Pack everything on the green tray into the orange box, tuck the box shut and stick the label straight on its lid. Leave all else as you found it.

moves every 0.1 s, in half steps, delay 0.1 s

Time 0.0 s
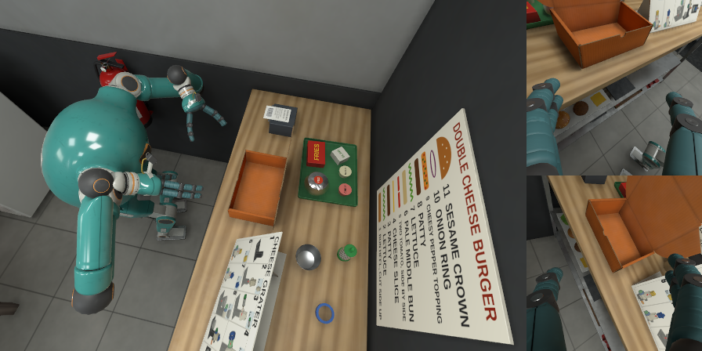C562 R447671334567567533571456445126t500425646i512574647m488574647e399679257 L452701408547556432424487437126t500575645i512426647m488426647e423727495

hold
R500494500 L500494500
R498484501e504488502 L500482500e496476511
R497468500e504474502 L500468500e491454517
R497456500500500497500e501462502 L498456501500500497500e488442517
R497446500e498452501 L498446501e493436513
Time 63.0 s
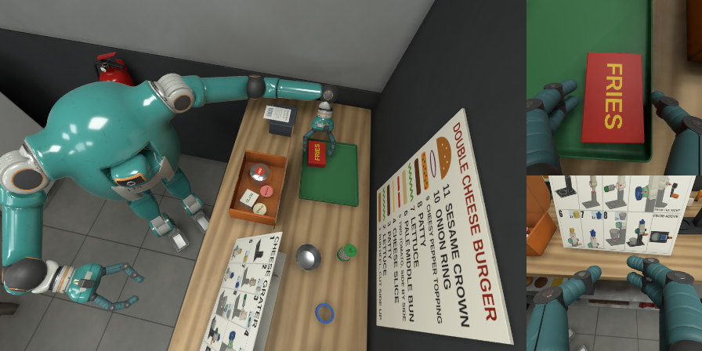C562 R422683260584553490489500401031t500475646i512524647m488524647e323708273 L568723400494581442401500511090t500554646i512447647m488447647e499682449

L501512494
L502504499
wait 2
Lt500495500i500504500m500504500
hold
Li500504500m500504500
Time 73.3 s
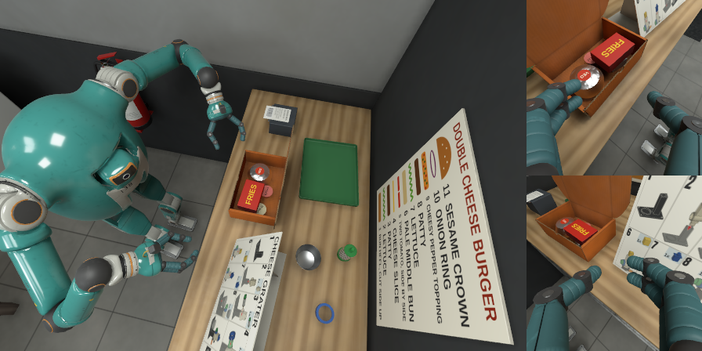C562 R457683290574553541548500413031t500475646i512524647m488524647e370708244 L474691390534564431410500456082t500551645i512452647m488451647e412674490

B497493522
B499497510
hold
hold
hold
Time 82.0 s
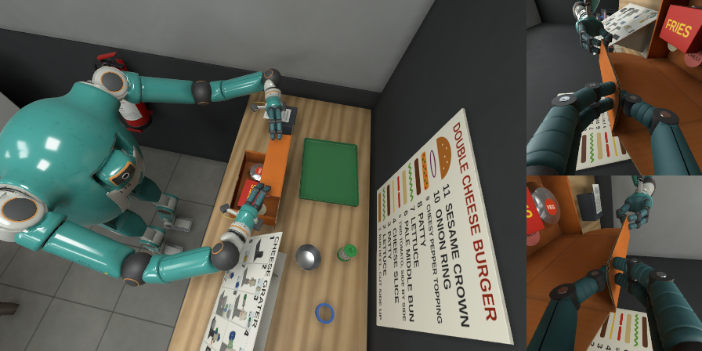C562 R509670330542519589509402517000t500491645i512505646m488506646e418693275 L519671380505518402498598518000t500509645i512495645m488494646e446686444

R500498497508500514500 L504496502499500516500
hold
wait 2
Rt500513494i500493497m500491497 Lt500488495i500506498m500509497
R500502497t500500501i500499500m500499500 Lt500499500i500501500m500501500
Rt500498500i500501500m500501500 Lt500502500i500499500m500499500
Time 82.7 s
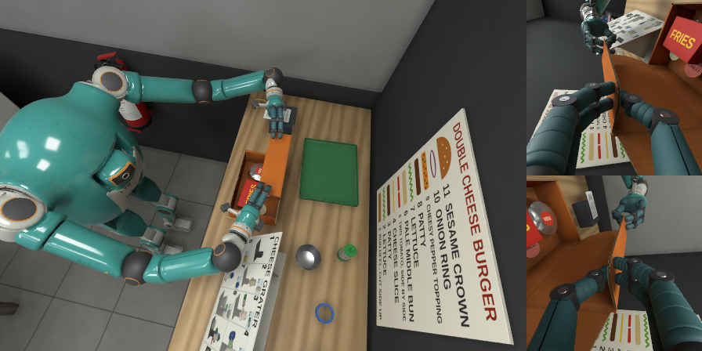C562 R509669330541518590515402513000t500491645i512505646m488506647e419693275 L519670380504518402492598518000t500509645i512494645m488493646e447685443

Rt500498500i500503500m500503500 Lt500502500i500497500m500497500
Rt500497499i500504500m500504500 Lt500503499i500496499m500496499
Rt500493499i500510499m500509499 L500502500t500508499i500491500m500491500
Rt500485500i500517500m500519499 Lt500516500i500483501m500481500
Rt500483500i500521500m500520500 Lt500517500i500479501m500480500
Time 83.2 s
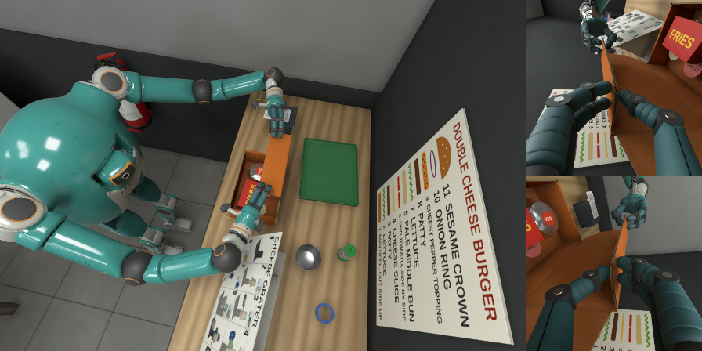C562 R509669329541518590515402513017t500482645i512515646m488516646e418693275 L519670380504518402491598518017t500518645i512485645m488484646e447685443

Ri500515500m500514500 Li500480500m500486500
Ri500508500 Li500489500
Rm500502500 Li500498500
Li500502501m500500501
hold
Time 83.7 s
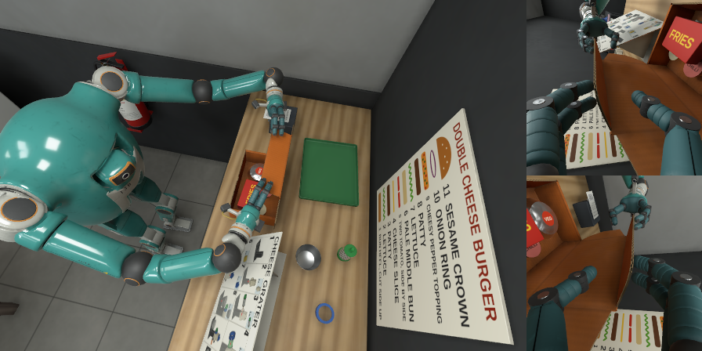C562 R509669329541518590515402513043t500469646i512530647m488530646e419692275 L519670380504518402491598518044t500531645i512468646m488470646e447685443

L500500500
R499500488 L503500510
R494500466 L507500532
R493500445496506505500 L513500556502496506500e500476526
R491500433493516513500 L521502573507490515500
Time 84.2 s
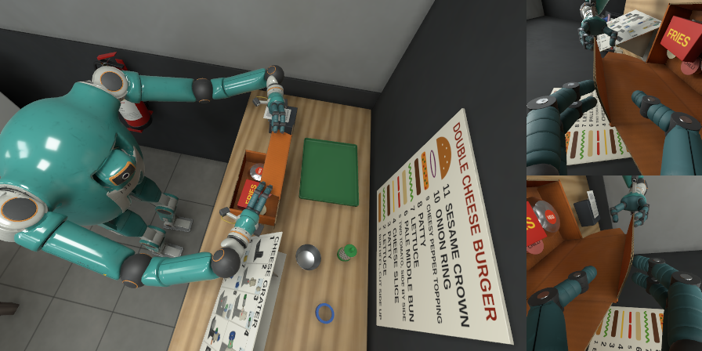C562 R509669325541519589516402513043t500469646i512530647m488530646e418692273 L520670385504518402491598518044t500531645i512469647m488470647e447684444

R494498436490528520500 L525504574511484527500
R498498448488538527500 L526508563514478537500
R503496462487542533500 L525508549515474542500
R508494471488544534500 L525510539514470545500
R511496481490544533500 L524510527511470544500
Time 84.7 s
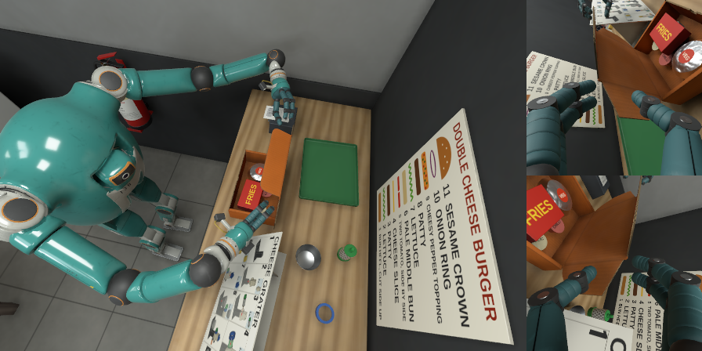C562 R509669310561541568545412513043t500469646i512530647m488530646e414689261 L528672402516533407454586523044t500531645i512470647m488470647e447674452

R513496490490544533500 L521510517510470545500
R516494495487544533500 L520510510510470545500
R520494503487544533500 L518510504510472545500
R522496506487546533500 L518510501510472545500
R522496508486544534500 L517512499509472544500
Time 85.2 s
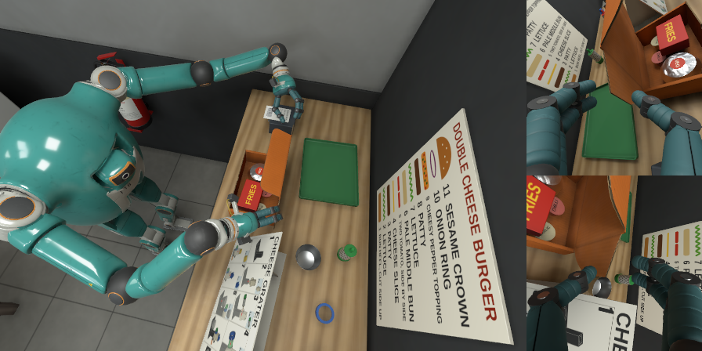C562 R514668308566566536572430497043t500469646i512530647m488530646e421676264 L533675405522549416419557512044t500531645i512470647m488470647e449668451

R520496507486544531500 L516512498509472544500
R519496505488542530500 L516510498507474542500
R516496505490534526500 L515508496507478535500
R512496503495524519500 L509506495507484525500
R507498502497514512500 L505504496504490515500
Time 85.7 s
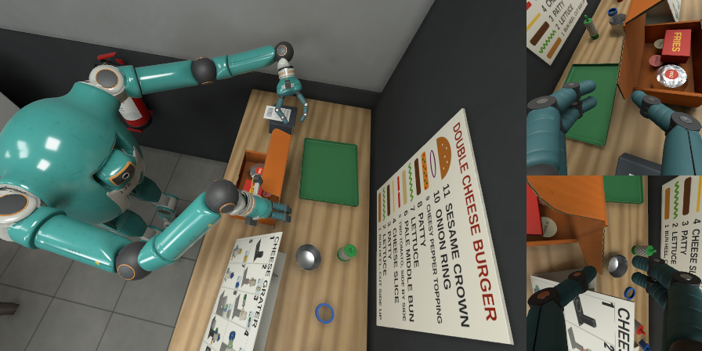C562 R518668309555583510583448478043t500469646i512530647m488530646e429662275 L537678405520561423404527496044t500531645i512470647m488470647e453661446

R503498500498506504500 L502500499502496506500
hold
hold
R500502500
hold
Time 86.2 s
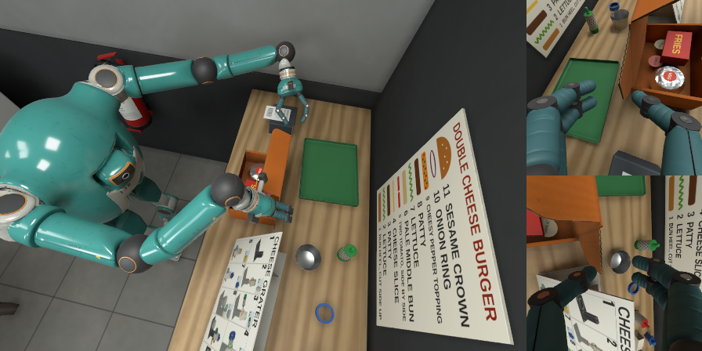C562 R518668309552585507583451475043t500469646i512530647m488530646e431659279 L537678404519563425403523494044t500531645i512470647m488470647e454659444

hold
R500502500
hold
hold
hold
R499516506t500505500i500495500m500495500 L500510490t500496501i500506500m500506500
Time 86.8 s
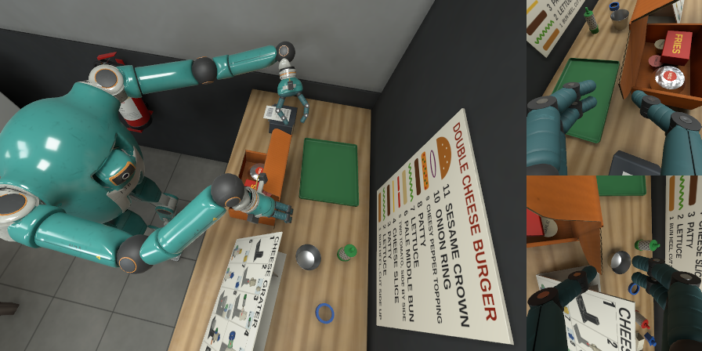C562 R518668309552585507583451475043t500469646i512530647m488530646e430659279 L537678404519563425403523494044t500531645i512470647m488470647e453659444

R496532511 L497520480
R497546512t500505500i500495500 L496530468t500495500m500506500
R500546510t500505500i500495500m500496500 L493532465t500494500i500506500m500506500
R497546510503502498500t500505500i500495500m500496500 L490530467498500497500t500494500i500506500m500506500
R493540508506502495500t500505500i500495500m500496500 L487524477498498494500t500494500i500506500m500506500e482538526
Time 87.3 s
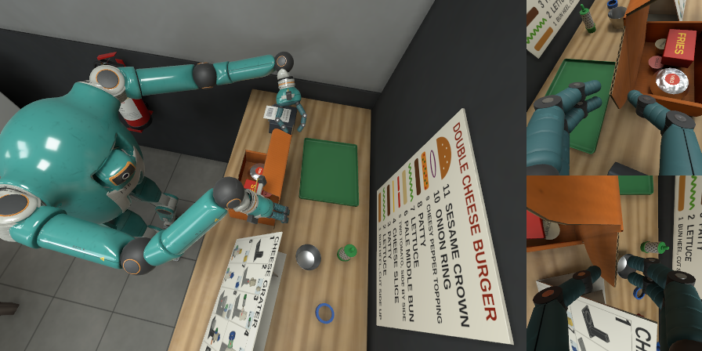C562 R518679312553585507583450474029t500477646i512523647m488523646e429667278 L536685397520562424403524494028t500523646i512478647m488479647e452668445

R482532506517504487500t500505500i500495500m500496500 L481516489497496487500t500494500i500506500m500506500
R472526504528506478500t500505500i500495500m500496500 L473510498495494481500t500494500i500506500m500506500
R466526501539504472500t500505500i500495500m500496500 L468510504494492476500t500494500i500506500m500506500
R466526501547498469500t500505500i500501500m500496500 L466508506493490475500t500494500i500506500m500506500
R470528500548494468500t500505500i500501500m500496500 L469510506492492476500t500494500i500506500m500506500
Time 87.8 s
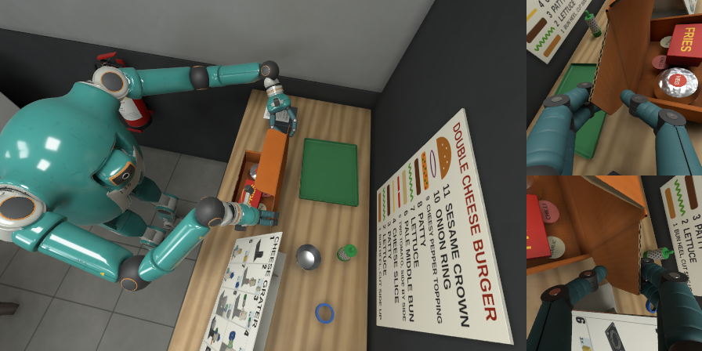C562 R511686313569567527571444457017t500484646i512518647m488518646e417690269 L529688396535555424409540487011t500514646i512486647m488487647e441681459

R474526500546492467500t500505500m500499500 L472510504491494479500t500494500i500506500m500501500
R480522500536492472500t500505500m500501500 L480508503494494482500t500494499i500501499m500500499
R486518501527492479500t500505500 L484508502495496486500t500494500i500500499
R493510500516496488500t500505500 Lt500496498i500506498m500507498
Rt500505500m500499500 L497502500499500498500t500491495i500513496m500512496
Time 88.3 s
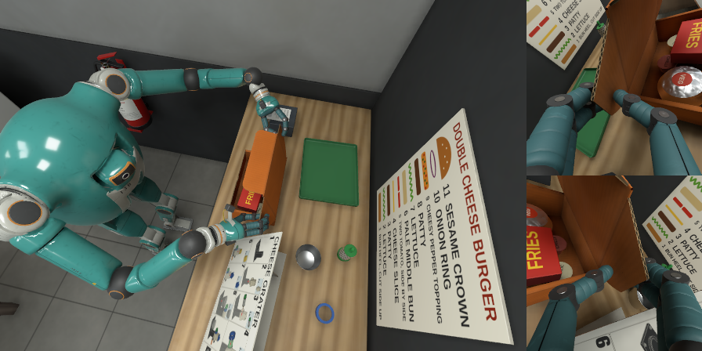C562 R507690313579539548562444444012t500491646i512520647m488520647e401709267 L524690397546545423416551480002t500506645i512487647m488488647e432690466

Rt500504498i500494498m500495498 Lt500485490i500518493m500518493
Rt500509494i500489496m500489496 Lt500482489i500517492m500516493
Rt500515490i500483494m500484494
Rt500514491i500485494m500485494
Rt500512493i500486495m500487496 Li500516493
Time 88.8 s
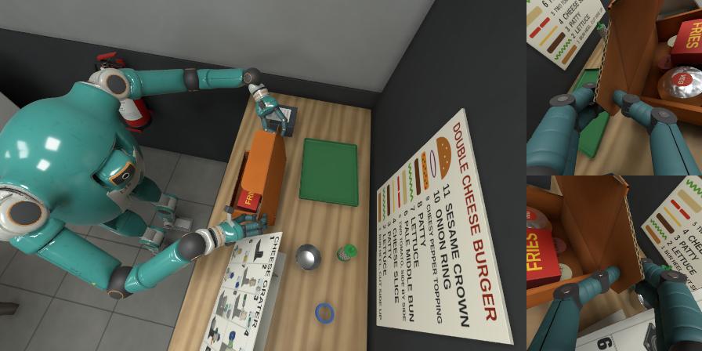C562 R507690313579539548561444444000t500499641i512514645m488513645e401709267 L524690397546545423416551480000t500506644i512491646m488491646e431690466

R498500501502504503500i500487495m500488496 L497500500498494504500m500515493
R495500504507514509500 L493502500496484511500
R490502510514524515500 L486504498491472517500
R485504517522534516500t500512494m500487495 L476508496486462521500
R483506521528540516500 L470508490480456523500
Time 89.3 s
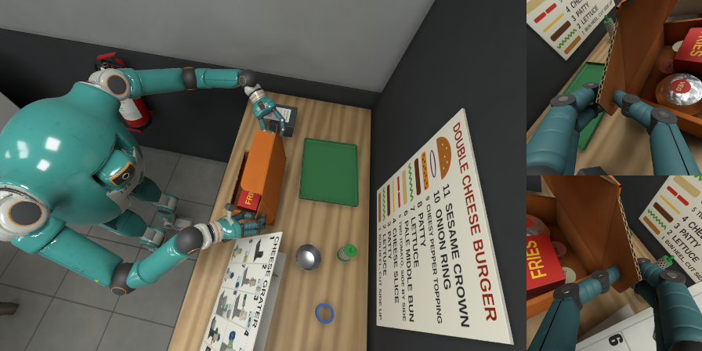C562 R505691314582542539556456429000t500499641i512513645m488514646e401712272 L521691396554546430417540461000t500505644i512492646m488490646e427690469

R484504525532542516500 L471508485476454524500
R486504528535542513500 L473508481472454522500t500483491i500514494m500517492
R488504530536540510500 L473508475470456520500
R491504535539540508500 L475508471469456519500
R497504535540540502500 L481506469468456517500
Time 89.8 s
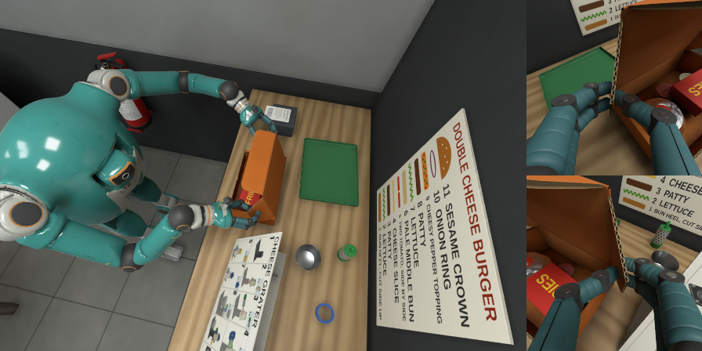C562 R501692320588543520527488404000t500499642i512512645m488514645e399720292 L514692392572542445435510424000t500506644i512492646m488491646e421700468

R500504536540538499500t500513492i500490496m500486494 L484506467465456514500
R502504536538536496500 L489506466465458510500
R506502531532534496500e482506575 L493504468471462508500
R507502525524528494500 L496504472478470504500
R504506515513518490500 L497506482486480498500t500481489i500513494m500515494
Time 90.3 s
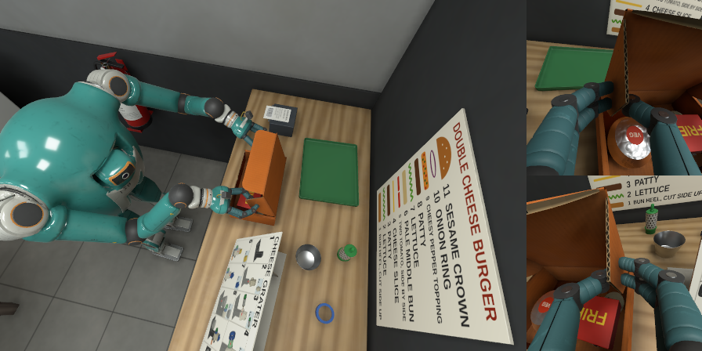C562 R501692327593537504498517401000t500498643i512512644m488514645e395722309 L512693386584537461464483408000t500507645i512493646m488492645e420713453

R497512510502508486500i500491497 L492514493491492489500
R489518506497500480500 L489522499495500481500
R485524504495494474500 L486528501498506474500
R484526499492488473500 L486530505499512473500
R488526497487484477500 L489528509503518475500
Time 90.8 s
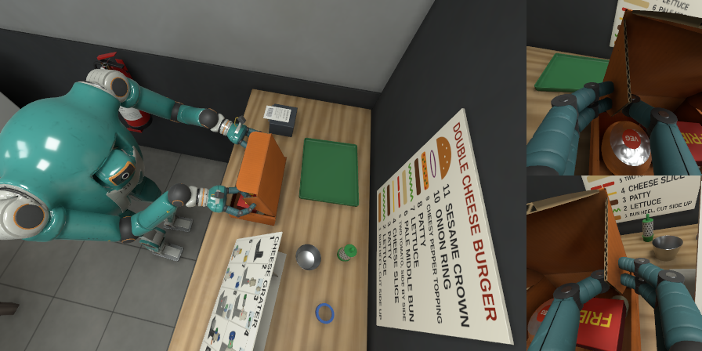C562 R498696328598519502499516401000t500497643i512512645m488513644e382729310 L508696386590518461463484408000t500507645i512493646m488492645e406723450

R492520496488484481500 L495522509504516479500
R493516498492486486500 L496520505505512484500
R497510500495492491500 L498514501503508490500
Rt500516491m500488496
R502502503499498498500
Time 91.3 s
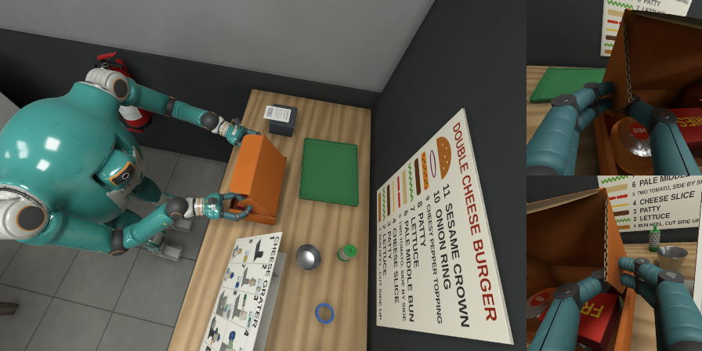C562 R496699327599509509508509401000t500497643i512512645m488513644e377732302 L507699387588508453454491412000t500507645i512493646m488492645e401722457

hold
Rt500515491i500492497
Rt500507496i500496499m500494498
Rt500499500i500499500m500499500
Rt500498500i500501500m500501500
Rt500497500i500503500m500503500
Rt500497500i500504500m500504500
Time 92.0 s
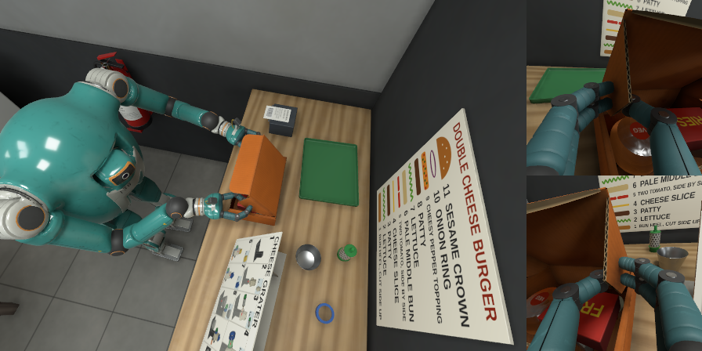C562 R496699327599509509508509401002t500495644i512513645m488515645e377732302 L507699387588508453454491412000t500507645i512493646m488492645e401722457

R503500500t500486501i500510501m500510501
Rt500477501i500522501m500522501
Rt500470502i500528501m500529501
Rt500477501i500519501m500519501 Lt500480488i500512495m500514495
Ri500507500m500507500
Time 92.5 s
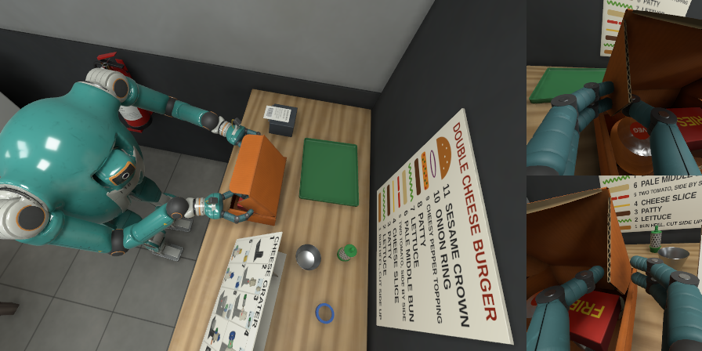C562 R496699328599509510509509401042t500474645i512532646m488534646e377732302 L507699387588508453454491412000t500507645i512493646m488492645e401722457

Rm500497500
Ri500498500
hold
hold
R486498498
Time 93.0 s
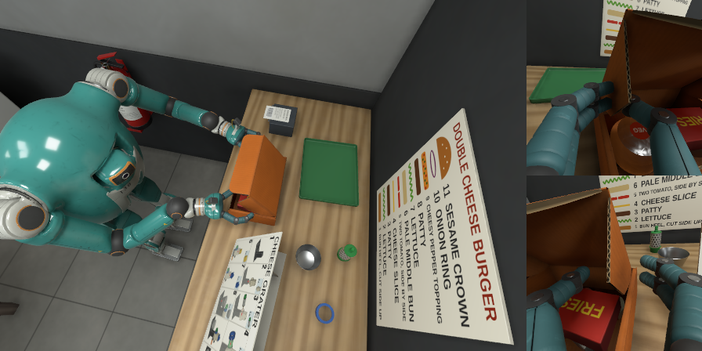C562 R496699328599509510509508401062t500460646i512539647m488539647e377732302 L507699387588508453454491412000t500507645i512493646m488492646e401722457

R463494498e474508492
R438484498498494504500e468510474
R419472497495488509500e473508452
R419454497489476516500
R433440499484462522500
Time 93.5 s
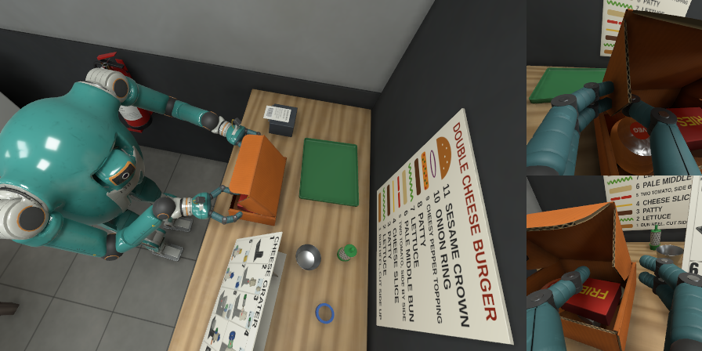C562 R482695327598514516515506401062t500460646i512539647m488539647e372733292 L507699387588508453454491412000t500507645i512493646m488492646e401722457

R461432502480454526500
R488430507478450524500
R513426510479448521500
R534428514480448520500
R547434522480448520500
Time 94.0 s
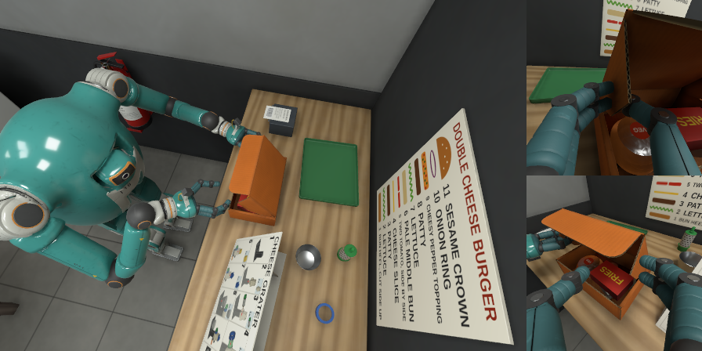C562 R476677330578538549555496416062t500460646i512539647m488539647e400712271 L507699387588509453454491412000t500507645i512493646m488492646e401722457

R559440530480448520500
R565454538482450519500
R568466546481450517500
R563482552481454517500
R553498552483458518500
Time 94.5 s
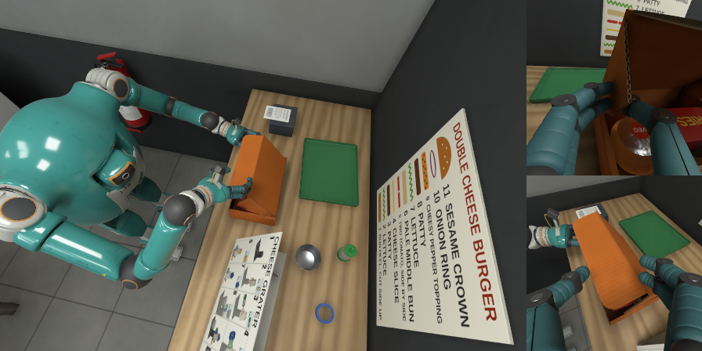C562 R491664340541560569587496451062t500460646i512539647m488539647e425681276 L507699387588509453454491412000t500507645i512493646m488492646e401722457

R546512553483462518500
R537526555484468515500
R532534558484472512500
R522538548489482509500
R512534536495492504500 Lt500479487i500511495
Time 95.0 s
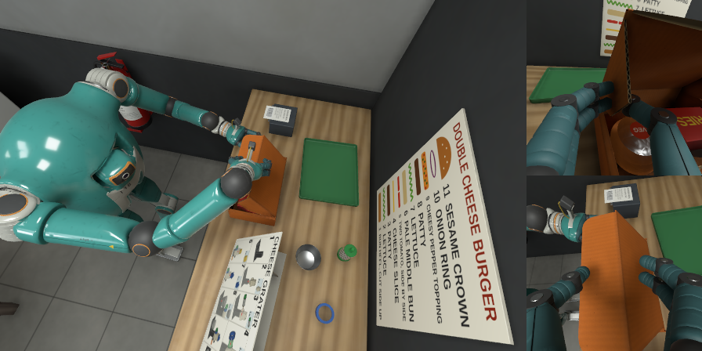C562 R501669356509573567598505482062t500460646i512539647m488539647e433660296 L507699387588509453454491412000t500507645i512493646m488492646e401722457

R506526518
R503512508
hold
hold
hold
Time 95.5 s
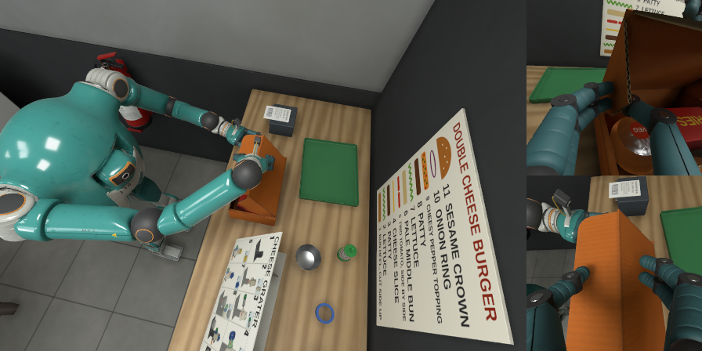C562 R502674360507574567598505483062t500460646i512539647m488539647e433661298 L507699387588509453454491412000t500507645i512492646m488492646e401722457

hold
R500500497
hold
R500500497
hold
R502500499
hold
R501504502
R503520508499502498500
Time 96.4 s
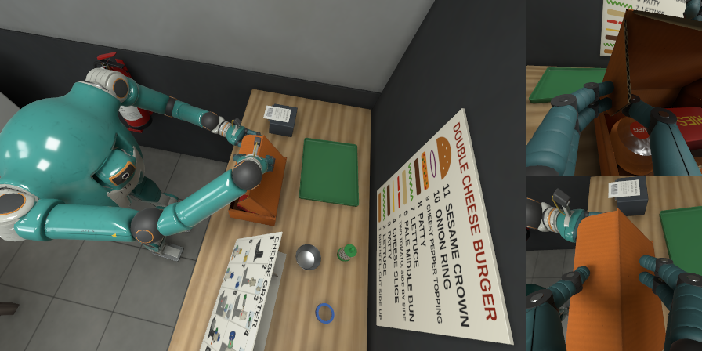C562 R502674360508574567598505483062t500460646i512539647m488539647e433661298 L507699387588509453454491412000t500507645i512492646m488492646e401722457

R505536514
R507546509501502502500
R511548501502502506500
R516546495502500509500 Li500510496
R518534497500500507500
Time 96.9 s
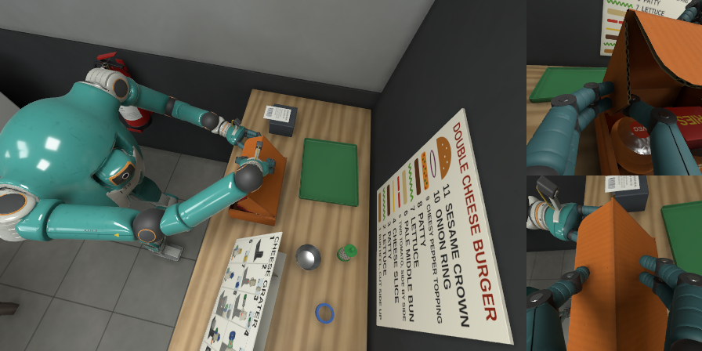C562 R504683361507574567598508482062t500460646i512539647m488539647e433664300 L507700387588509453454491412000t500507645i512493646m488491646e401722457

R510522497
hold
R503504498
hold
Rt500502500
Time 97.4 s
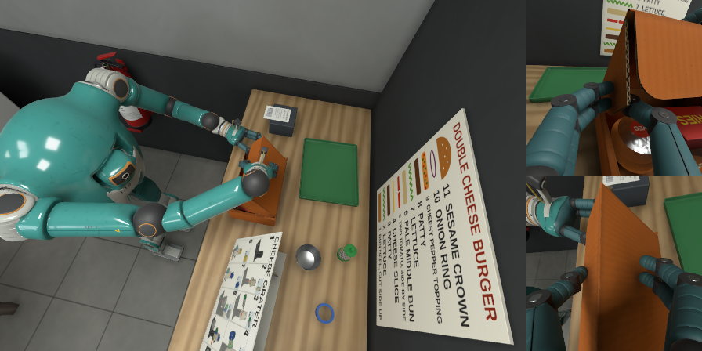C562 R506687361505574567598510482063t500458646i512539647m488539647e433662302 L507700387588509453454491412000t500507645i512492646m488491646e401722457

Lt500485492i500507498m500511496
Rt500503500 Lt500495498i500502499m500503499
Lt500501500i500499500m500499500
Lt500502500i500498500m500498500
Rt500503500 Lt500503500i500497500m500497500
Lt500505500i500496500m500496500
Rt500504499 Lt500513500i500486500m500487500
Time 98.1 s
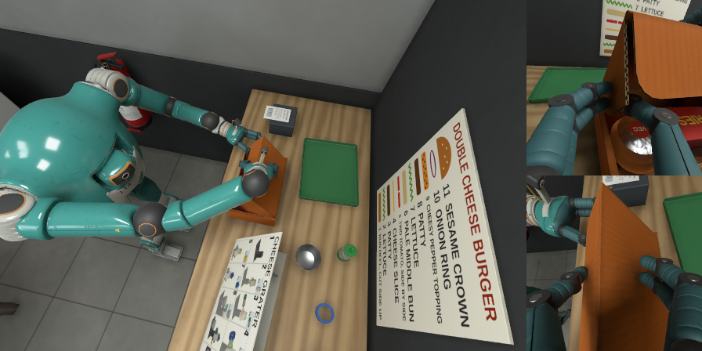C562 R506687361505574567598510482063t500459646i512539647m488539647e433662302 L507700387588509453454491412004t500510645i512489646m488488646e401722457

Li500485500m500486500
Lt500509500i500491500m500490500
Li500498500m500498500
Rt500504500 Lm500502500
hold
L497500502
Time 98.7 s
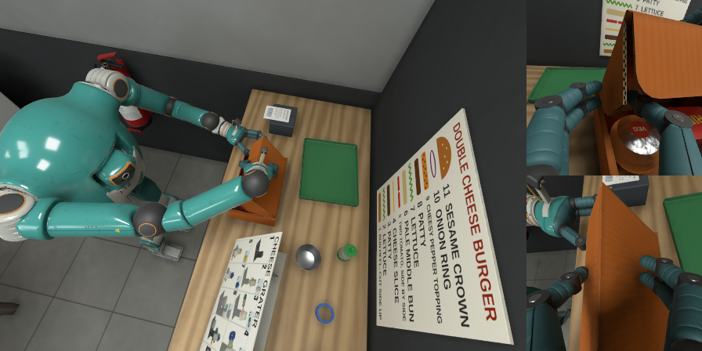C562 R506687361505574567598510482062t500460645i512539647m488539646e433662302 L507700387588509453454491412028t500523646i512478646m488477646e401722457

L483498511
R502504499 L469496522
R497510500498500494500t500503501 L460494536
R490518500496500485500 L458492547
R481530502496500475500 L468492557e457472556
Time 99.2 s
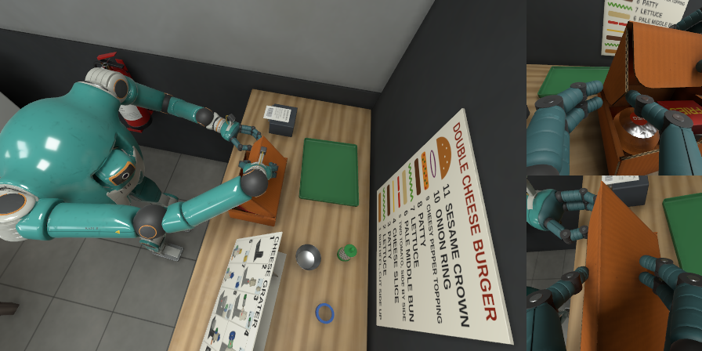C562 R505688361509574566598505482062t500460646i512539647m488540646e432667299 L499698394588509453454491412028t500523646i512478646m488478646e392721464

R475536504493500468500t500503500 L479490561e465464560
R474540505493500465500m500498501 L489490551e475466547
R475538504494500466500 L494494535e482476529
R481530502496500475500 L498494517e490488513
R487524503498498484500m500497500 Le495498504
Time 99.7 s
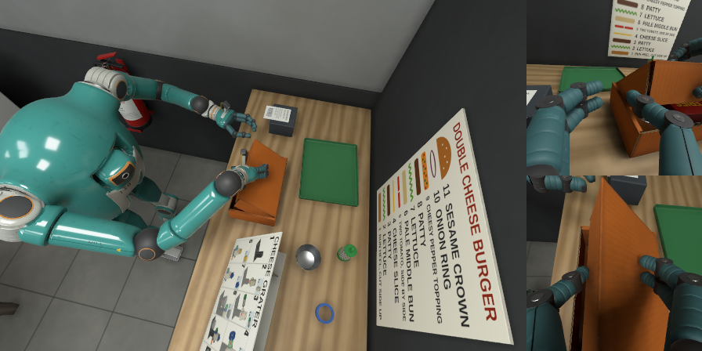C562 R499696362530572563595476482062t500460646i512539647m488541647e425687290 L495696405588509453453491412028t500523646i512478646m488478646e386713475

R494514502498498491500m500496500
Rt500502499m500495500
hold
R502504499
Rm500494500
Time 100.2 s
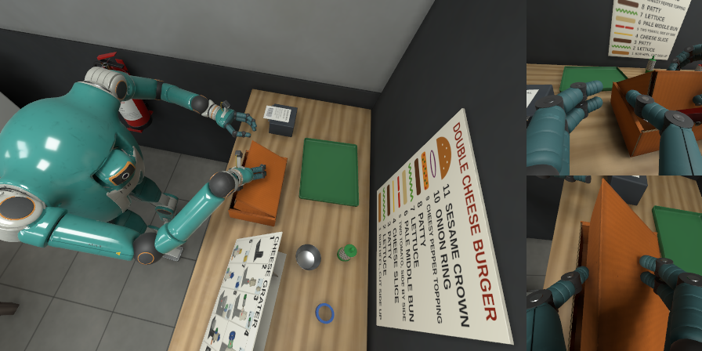C562 R498697362533571562594472483063t500460645i512539647m488541647e424690289 L495696405588509453453491412028t500523646i512478646m488478646e386713475

R500506500499500498500m500494499 L504496505500498503500
R496512501498500494500 L508480517500494513500
R491520502497500487500m500494499 L509458531503492523500e541446539
R486532501494500476500 L501438547507488535500
R482534503494500476500t500503500m500493500 L488426560511484540500
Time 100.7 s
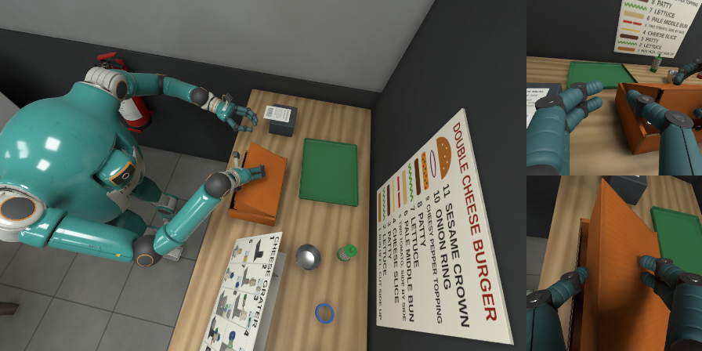C562 R497701363540569560591462483063t500459645i512539647m488541646e421695286 L496689412588524458461486409028t500523646i512478646m488478646e393703482

R484520502499500496500 L465426562516484541500
R487506503503500518500m500492500 L445434563521490537500
R487500503505500529500t500503500m500494500 L432454560524506524500
R481502505506500531500t500506500i500496500 L432472553523522513500
R472516506504500522500m500493500 L444484548520530500500
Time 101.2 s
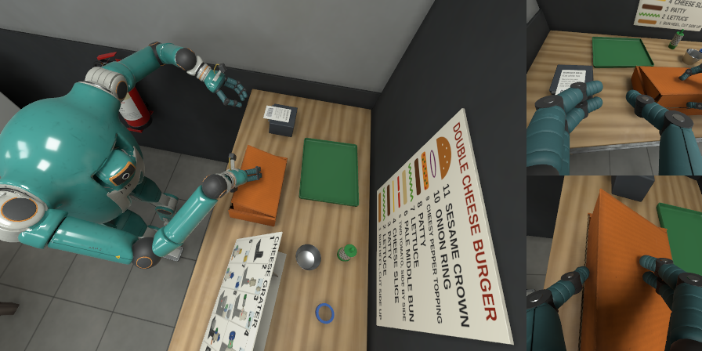C562 R493703363532571562595473482063t500462645i512538647m488545647e420695287 L482675427578553466464495407028t500523646i512478646m488478646e390679495

R468528507t500498500i500501500m500493500 L461494545519532485500
R474536505499498498500m500492500 L483508543519528475500
R481534502498498491500i500503500m500492499 L499518541521522471500
R487532503498500491500m500492499 L512532539527516469500
R491526502498500491500m500492499 L522540536532512470500
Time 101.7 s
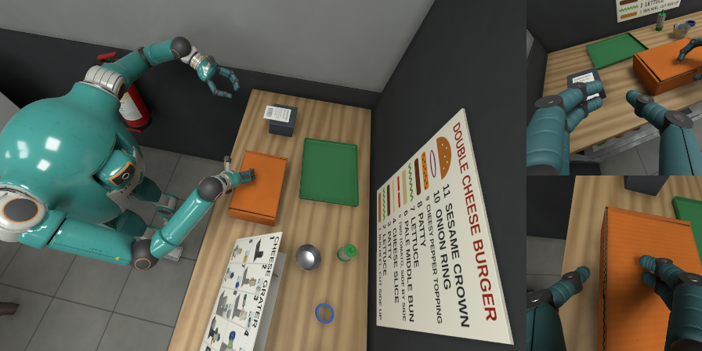C562 R487710364533571562594471482062t500460645i512539647m488541646e416702286 L478677438580544458445522419028t500523646i512478646m488478646e374689493

R496516501 L526542530538510473500
R497504500m500493500 L525540526542508475500
R499486498m500492500 L524540522544508479500
R505464491501504504500 L523538517544508481500
R521450469505510509500m500498500 L522536516544508481500
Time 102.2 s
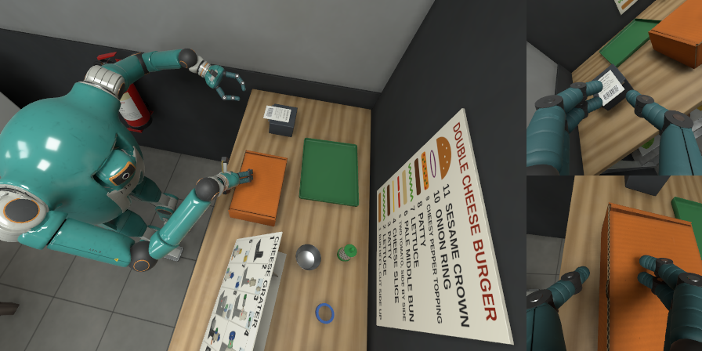C562 R487708364535571561593469482060t500460645i512539647m488535646e416702285 L485688445586539467449561440028t500523646i512478646m488478646e371692492

R535450448508514514500m500503500 L518536514545510483500
R545458435512516516500m500505500 L517536512546510485500
R549464429512518516500 L517534509545510486500
R551466425512520519500 L516534508543510487500
R551466425512520519500 L515532506544510489500
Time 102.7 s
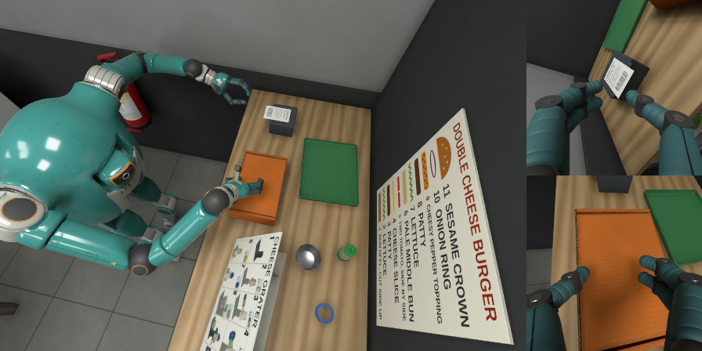C562 R497698349535569563593483467061t500460645i512539647m488538646e419695281 L489696448589538474456585472028t500523646i512478646m488478646e370691492

R547468431512520516500 L514532505544510489500
R542472440510518513500 L510528503538510491500
R530480454506512511500 L507520502528508494500
R520486470503508508500 L504512502519506495500
R510494487 L503506500
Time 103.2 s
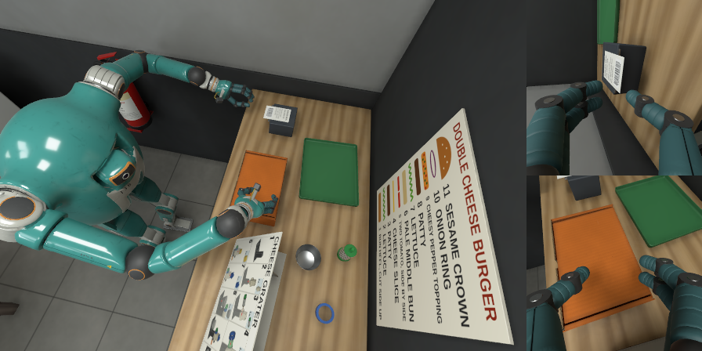C562 R508690333534568564588499453062t500460645i512539647m488539646e423686278 L492703449590538480463593506028t500523646i512478646m488478646e372690493

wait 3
L500500500500500500500
hold
R498500501
hold
R498502501
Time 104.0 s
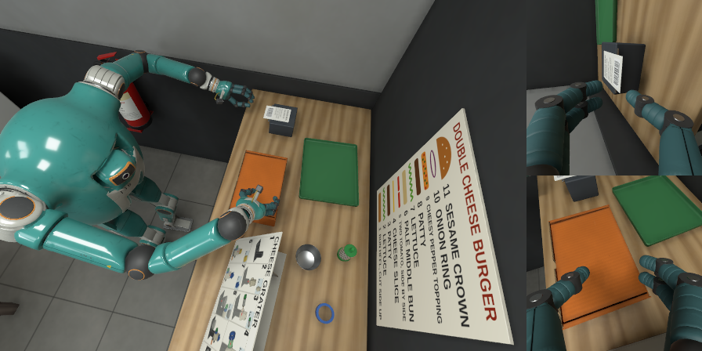C562 R509690332535568564588500452062t500460645i512539647m488539646e424684278 L492703449591537480464593508028t500523646i512478646m488478646e372690493

hold
hold
L512514496
L525528493
L535538493
